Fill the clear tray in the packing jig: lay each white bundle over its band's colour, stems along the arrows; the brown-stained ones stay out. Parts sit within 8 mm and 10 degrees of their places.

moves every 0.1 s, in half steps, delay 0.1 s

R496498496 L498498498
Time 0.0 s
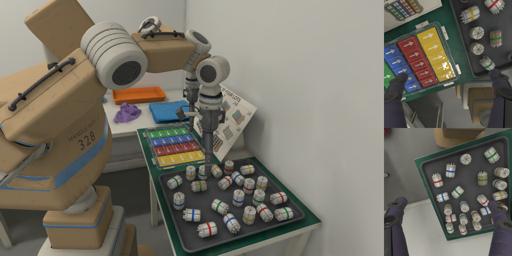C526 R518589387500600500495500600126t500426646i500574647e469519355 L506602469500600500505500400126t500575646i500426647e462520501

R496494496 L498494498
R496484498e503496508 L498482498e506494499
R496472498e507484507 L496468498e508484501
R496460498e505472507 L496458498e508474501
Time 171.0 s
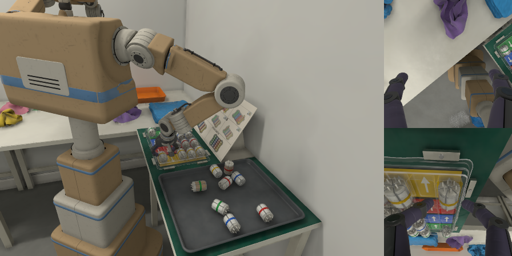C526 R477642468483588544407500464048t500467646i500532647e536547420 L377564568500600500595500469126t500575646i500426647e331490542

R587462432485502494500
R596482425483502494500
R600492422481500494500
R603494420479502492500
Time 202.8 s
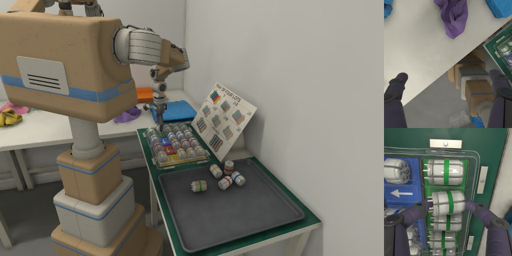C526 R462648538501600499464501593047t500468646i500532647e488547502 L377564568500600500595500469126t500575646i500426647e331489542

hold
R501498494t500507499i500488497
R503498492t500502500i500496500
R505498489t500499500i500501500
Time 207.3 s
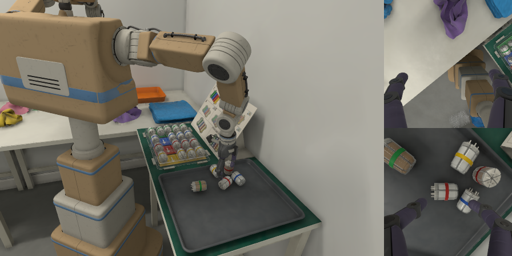C526 R543636432510599513560483578066t500458646i500541647e525523390 L377564568500600500595500469126t500575646i500426647e331490542

R498524498500506500500
R500536500
R500540500500502500500e526514537
R500532500e525508541
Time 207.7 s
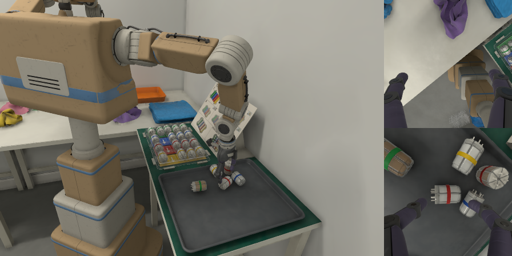C526 R543644432510599513562484577066t500458646i500541647e529526395 L377564568500600500595500469126t500575646i500426647e331490542

R498524498e522506536
R496514498e515506524
R496508498e512504517
Re505502509
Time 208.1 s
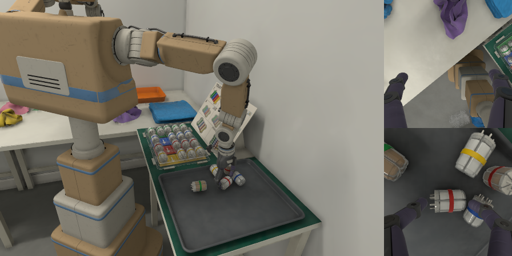C526 R543648432510599512563484576066t500458646i500541647e532527401 L377564568500600500595500469126t500575646i500426647e331490542

hold
hold
Rt500504500i500497500
Rt500505500i500495500
Rt500505500
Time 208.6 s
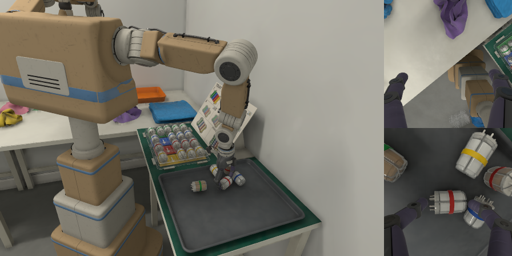C526 R543648432510599513563484576061t500461646i500539647e532527401 L377564568500600500595500469126t500575646i500426647e331490542

Rt500505500i500495500
Rt500505500i500495500
Rt500505500i500495500
Rt500501500i500498500
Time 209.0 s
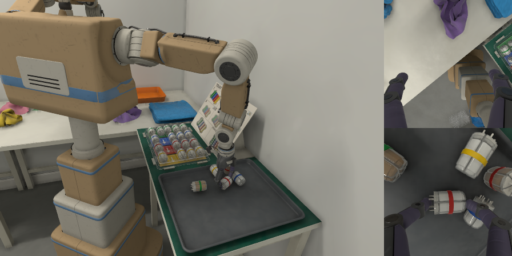C526 R543648432510599513563484576051t500467646i500535647e532527401 L377564568500600500595500469126t500575646i500426647e331490542

Rt500504499i500492498
Rt500508498i500487497
Rt500510498i500485497
R498496498i500486497
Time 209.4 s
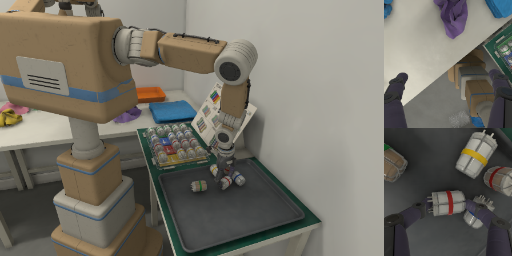C526 R543648432510599513563484576048t500468646i500533646e532527401 L377564568500600500595500469126t500575646i500426647e331490542

R498480498t500510498i500484497
R496462500e488476483
R474444521500490500500
R449434548498478502500
